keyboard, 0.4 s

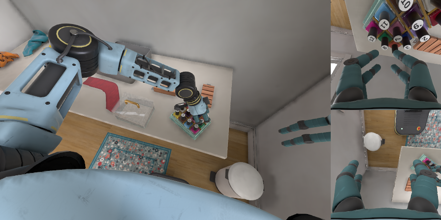R 389 345 108, 0 100 0, -97 0 23, 112, tips 19 -66 131, 19 66 131, -19 66 131, -19 -66 131. L 163 511 284, 47 88 -3, 5 1 100, 29, tips 19 23 131, 19 -23 131, -19 -20 130, -19 19 130. Base. Camera 636, -2 85 53, 100 2 0

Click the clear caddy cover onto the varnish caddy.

L> a88 r19 w22 i1 e5 j7 middle 0 -1 1
